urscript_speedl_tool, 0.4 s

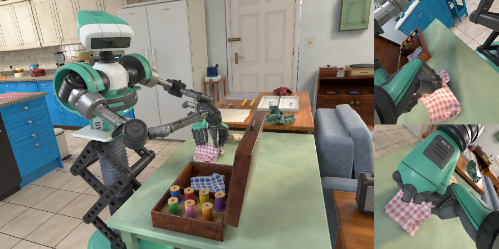R 99 497 1149, 0 100 0, 35 0 93, 1, tips 15 36 125, 22 51 126, 3 52 126, -13 47 122, -27 49 109. L 14 497 1181, 2 100 -1, 36 0 93, 0, tips 15 -37 126, 21 -50 125, 4 -49 126, -13 -47 122, -28 -49 109. Base. Camera 564, -3 32 95, 100 9 0

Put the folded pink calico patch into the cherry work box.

speedl(in_tool([-0.005, -0.005, -0.097, 0.02, -0.01, 0.00]), a=5) # right
rq_move(255) # right
set_thumb([0.000, 0.000, 0.000]) # right
set_index([0.000, 0.000, 0.000]) # right
set_middle([0.000, 0.000, 0.000]) # right
set_ring([0.000, 0.000, 0.000]) # right
set_little([0.000, 0.000, 0.000]) # right
speedl(in_tool([-0.007, -0.007, -0.097, 0.00, 0.00, 0.00]), a=5) # left
rq_move(255) # left
set_thumb([0.000, 0.000, 0.000]) # left
set_index([0.000, 0.000, 0.000]) # left
set_middle([0.000, 0.000, 0.000]) # left
set_ring([0.000, 0.000, 0.000]) # left
set_little([0.000, 0.000, 0.000]) # left
set_base([0.000, 0.000, 0.000])
